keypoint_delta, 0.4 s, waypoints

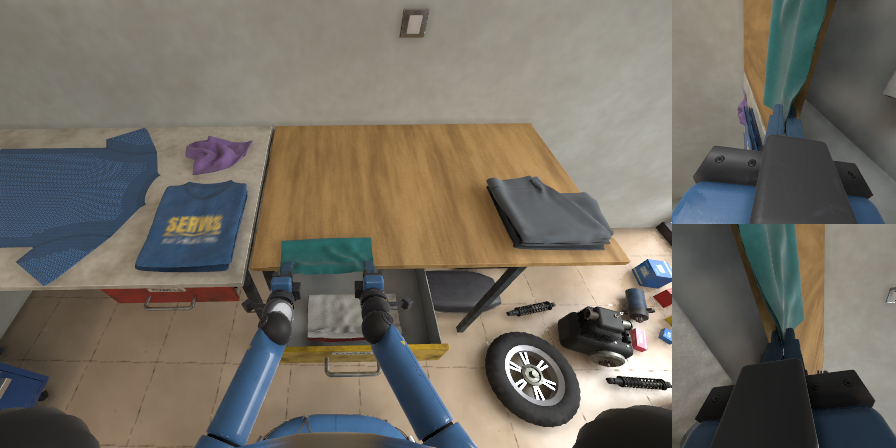R 95 764 444, 0 38 93, -1 -93 38, 7. L -139 764 440, -1 38 93, 1 93 -38, 6. Base. Head 0 52. Camera 1576, 0 78 62, 100 0 0

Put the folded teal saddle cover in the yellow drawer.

R520355525499577431499597444 L519355525501584425501591451 B500500500 E499500
